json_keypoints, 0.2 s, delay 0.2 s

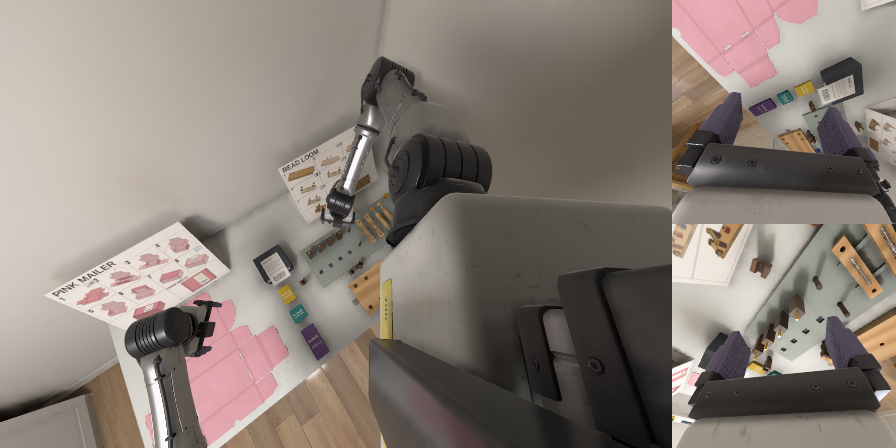R 182 -381 175, 8 -4 -100, -100 4 -8, 94. L 497 4 328, 0 0 -100, 0 -100 0, 94. Base. Head -86 69. Camera 164 -56 974, 2 -36 -93, -100 -7 0
{"right": {"points": [173.1, -375.7, 295.0, 239.0, -383.0, 179.9, 125.5, -378.8, 171.0]}, "left": {"points": [497.4, 4.3, 448.2, 497.4, -52.8, 328.2, 497.3, 61.2, 328.2]}, "base": [0.0, 0.0, 0.000], "head": [-1.502, 1.200]}

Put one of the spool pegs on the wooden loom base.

{"right": {"points": [128.5, -396.4, 297.4, 185.6, -392.7, 177.5, 71.8, -399.4, 177.2]}, "left": {"points": [497.4, 4.3, 448.3, 497.4, -52.7, 328.3, 497.4, 61.3, 328.3]}}
